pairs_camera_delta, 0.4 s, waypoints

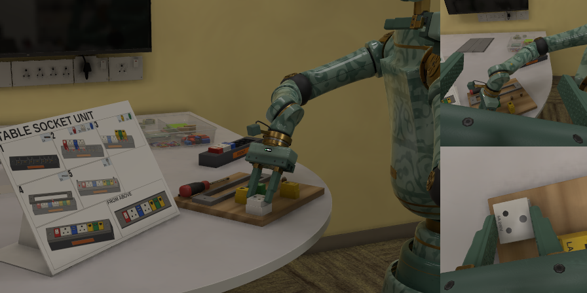R 92 115 1617, -30 93 -22, -82 -13 56, 38. L 384 -229 1394, -53 -13 84, 82 18 54, 110. Base. Camera 545, 0 -97 -23

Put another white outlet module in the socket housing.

R: position x=+0 y=-4 z=+0 grip=-10 | L: position x=+0 y=+0 z=+0 | base forward=+0 left=+0 turn_left=+0.0
